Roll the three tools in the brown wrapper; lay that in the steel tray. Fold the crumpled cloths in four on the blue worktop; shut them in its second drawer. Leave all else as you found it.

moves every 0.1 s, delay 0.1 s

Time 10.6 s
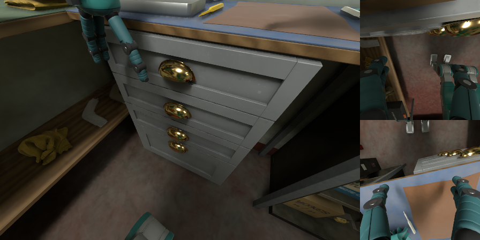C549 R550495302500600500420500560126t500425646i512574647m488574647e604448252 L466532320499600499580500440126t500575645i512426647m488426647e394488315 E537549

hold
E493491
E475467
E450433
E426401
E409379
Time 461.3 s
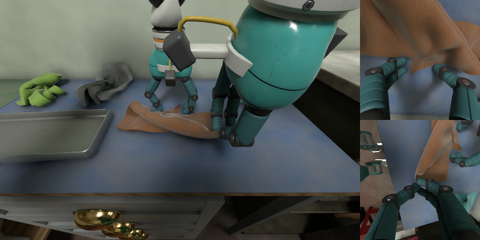C543 R518537285500597524500476597000t500491646i512502647m488501647e592481280 L495555317500600500400500500054t500536645i512466646m488465646e440455288 E500543

Li500498501
hold
hold
hold
Li500498500
hold
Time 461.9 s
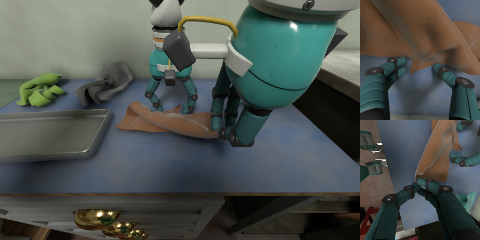C543 R518537285500597524500476597000t500491646i512502647m488501647e592481280 L495555317500600500400500500054t500536646i512465647m488465646e440455288 E500543

hold
hold
Lt500500499
hold
hold
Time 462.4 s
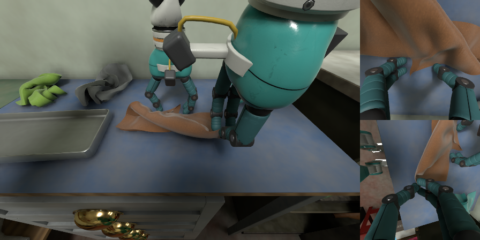C543 R518537285500597524500476597000t500491646i512502647m488501647e592481280 L495555317500600500400500500054t500536646i512465647m488465646e440455288 E500543

hold
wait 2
Li500497500
hold
Lt500500501i500497501
hold
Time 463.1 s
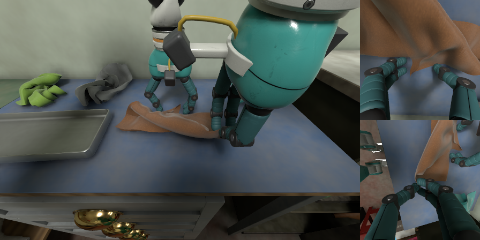C543 R518537285500597524500476597000t500491646i512502647m488501647e592481280 L495555317500600500400500500054t500536645i512465646m488465646e440455288 E500543

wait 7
Lt500501500
hold
hold
hold
hold
Lt500500499
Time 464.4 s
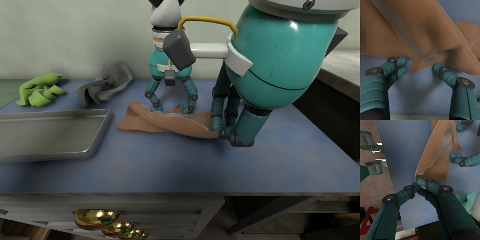C543 R518537285500597524500476597000t500491646i512502647m488501647e592481280 L495555317500600500400500500054t500536646i512465647m488465646e440455288 E500543

hold
hold
hold
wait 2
Li500496500
Lt500500501
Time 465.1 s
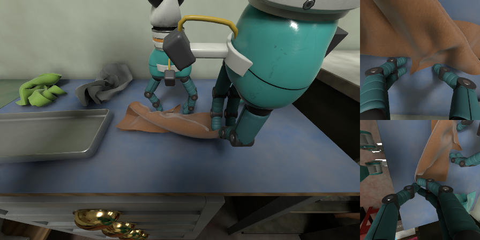C543 R518537285500597524500476597000t500491646i512502647m488501647e592481280 L495555317500600500400500500054t500536645i512465647m488465646e440455288 E500543

hold
Lt500496500i500503500m500505500
L500502500t500488500i500511500m500512500
Li500512500m500512500
L500503499t500488500i500512500m500512500
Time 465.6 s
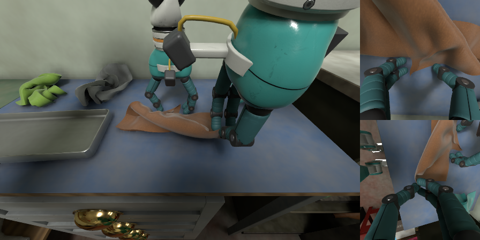C543 R518537285500597524500476597000t500491646i512502647m488501647e592481280 L495555317500600500400500500043t500530645i512467646m488472646e440455288 E500543

Lt500489500i500512500m500510500
L502503498500501500500t500494500i500511500m500505500
L504503498t500493499i500505500m500504500
L505504498t500492499i500504500
L505503498
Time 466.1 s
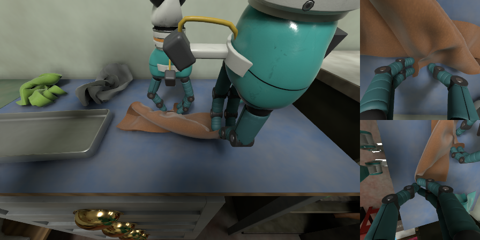C543 R518537285500597524500476597000t500491646i512502647m488501647e592481280 L495555317499600500400499501026t500525646i512482647m488482647e441455288 E500543

hold
L504503498t500493498i500504499m500504499
L504503499t500486495i500509497m500510497
L504503499t500479492i500514495m500514495
Lt500485494i500510496
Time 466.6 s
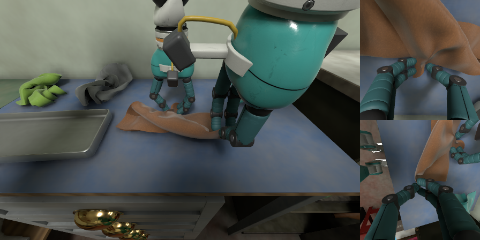C543 R518537285500597524500476597000t500491646i512502647m488501647e592481280 L496556317499600500400499501008t500515644i512489645m488490645e442455288 E500543

Lt500495499i500505499m500505499
Lt500499500i500502500m500502500
Lt500501501i500500501m500501501
Lt500502501m500500501
Lt500502501i500499501m500499501
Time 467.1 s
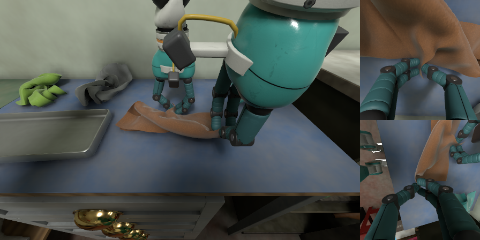C543 R518537285500597524500476597000t500491646i512502647m488501647e592480280 L497556317500600500400500501003t500512643i512492645m488492645e441455288 E500543

Lt500502501i500498501
Lt500503501
Li500498501m500498501
Lt500503501
Li500498501
hold
hold
Lt500502501
hold
hold
Li500498501
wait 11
Lt500501501i500499501m500499501
L500501500t500494499i500504499m500504499
Lt500487495i500509496m500510496
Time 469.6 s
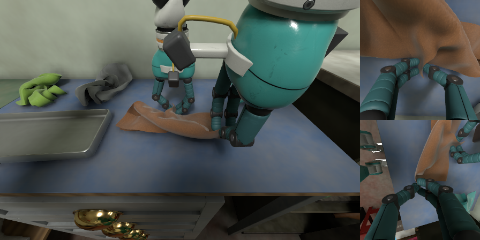C543 R518537285500597524500476597000t500491646i512502647m488501647e592481280 L497555317500600500400500501005t500513644i512491645m488492646e441455288 E500543

L500500500t500482491i500514494m500514493
Lt500483492m500514494
L500500500t500484492
hold
Li500513494
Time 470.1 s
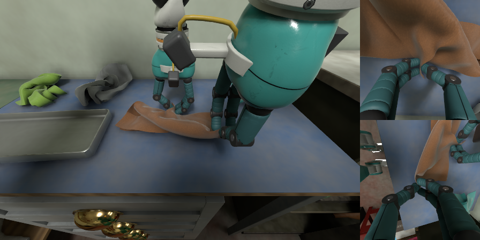C543 R518537285500597524500476597000t500491646i512502647m488501647e592481279 L497555317500600500400500501000t500510644i512493645m488493646e441455288 E500543

hold
hold
hold
hold
L500499500
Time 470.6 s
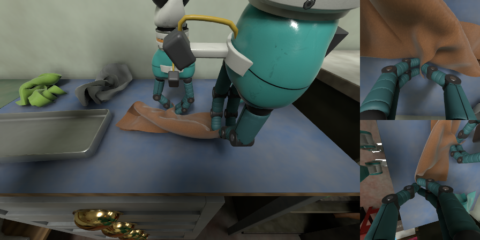C543 R518537285500597524500476597000t500491646i512502647m488501647e592480279 L497555317500600500400500501000t500510644i512493645m488493646e441455288 E500543

L499497499
L499494499
L498492499
L498491499e498490499
L498491498
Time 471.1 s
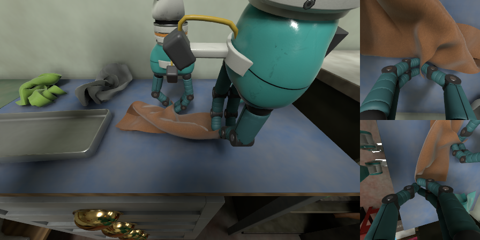C543 R518537285500597524500476597000t500491646i512502647m488501647e592481280 L496552316500600500400500501000t500510644i512493645m488493646e440452287 E500543

L498492497
L497492497
L497494498
L498496499
L500498499
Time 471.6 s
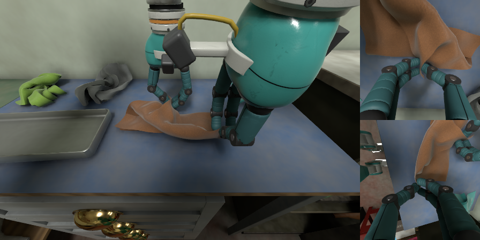C543 R518537285500597524500476597000t500491646i512502647m488501647e592480280 L495548315500600500400500501000t500510644i512493645m488493646e438449287 E500543

hold
hold
L500500500
hold
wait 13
L498497500500498500500
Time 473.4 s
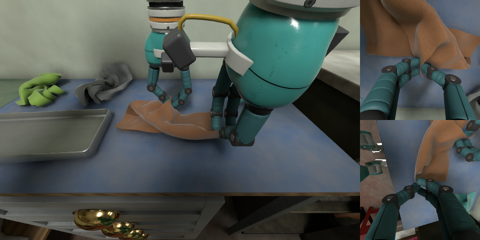C543 R518537285500597524500476597000t500491646i512502647m488501647e592480280 L495548315500600500400500501000t500510644i512493645m488493646e438449287 E500543

L496492499500495500500
L493487498500492500500
L491483497500490500500
L490481497500490500500
L490481498500490500500e491483494
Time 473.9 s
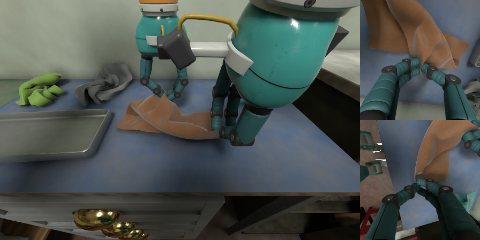C543 R518537285500597524500476597000t500491646i512502647m488501647e592480280 L491542314500600500401500488000t500510644i512493645m488493646e435444286 E500543

L490484497500489500500e491483494
L490485496500488500500e490485494
L490488495500486500500e490487495
L490488495501485499500e490485493
L489491493501484499500
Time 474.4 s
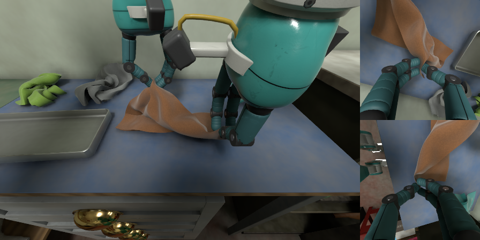C543 R518537285500597524500476597000t500491646i512502647m488501647e592481280 L485533312500600501407501463000t500510644i512493645m488493646e429434282 E500543

L489491493501484500500
L490493493501484500500
L490493494502484499500
L489493493502484499500
L490494492501485499500
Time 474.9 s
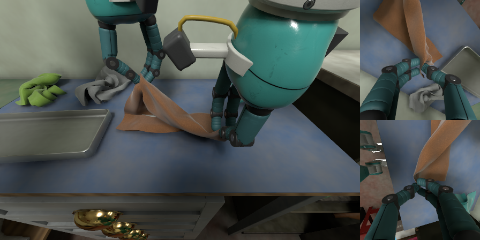C543 R518537285500597524500476597000t500491646i512502647m488501647e592481279 L479529308500600505422503437000t500510644i512493645m488493646e424428278 E500543

L491496491501485499500e496487492
L491498490502484499500
L491499489502484499500
L491502488502484499500
L491502488503484498500
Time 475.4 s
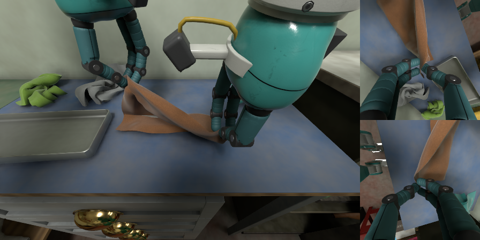C543 R518537285500597524500476597000t500491646i512502647m488501647e592481279 L475528303500600508442506419000t500510644i512493645m488493646e422423275 E500543

L492502488503485498500
L492502488502485498500
L492503487502484499500
L493505487503485498500e493500498
L494507486503486498500e492504500
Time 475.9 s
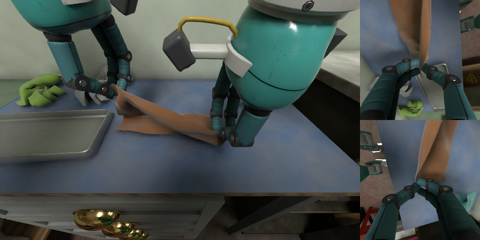C543 R518537285500597524500476597000t500491646i512502647m488501647e592481279 L471529297500599514468513406000t500510644i512493645m488493646e420419272 E500543

L494511485503487498500e492508503
L495512485504488498500e492511504
L496514484505488498500e494514506
L497513485505488498500e498512506
L498512487503491498500e500511506
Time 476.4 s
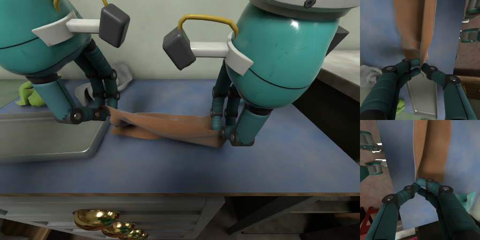C543 R518537285500597524500476597000t500491646i512502647m488501647e592480279 L468536288500598522493522403000t500510644i512494645m488493646e416424274 E500543

L499508491502494498500e500508505
L500504496501496499500
L500501499
hold
hold
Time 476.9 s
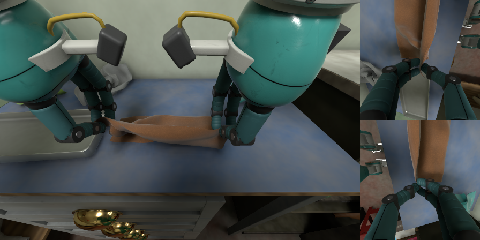C543 R518536285500597524500476597000t500491646i512502647m488501647e592480280 L467538286500597524500524403000t500510644i512494645m488493646e416426275 E500543

hold
hold
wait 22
L500500500501500500500
R500502499501500500500 L500502499
R501505497 L500505497501500500500
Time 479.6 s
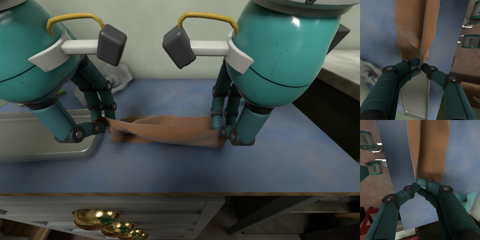C543 R518537285500597524500476597000t500491646i512502647m488501647e592481280 L467538285500597525500525403000t500510644i512494645m488493646e416427276 E500543

R501508495502500500500 L500508495501500500500
R501510494502500500500 L500509493502500500500
R501511493503500500500 L499510493503500500500
R501511493 L500511493
R500511494502500500500 L500511494502500500500
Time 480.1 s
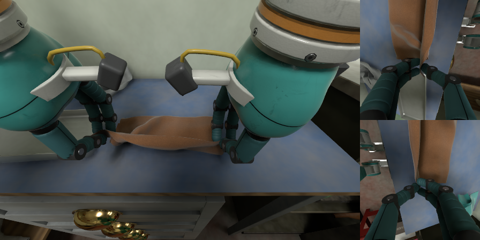C543 R518541282500596528500472596000t500491646i512502647m488501647e592484279 L467542283500596528499528404000t500510644i512494645m488493646e417431278 E500543

R501512495503500500500 L500511495503500500500
R501512495 L500512495503500500500
R501511495502500500500 L500512495502500500500
R501512495502500500500 L500512496502500500500e506513505
R501512496502500500500 L500511496502500500500
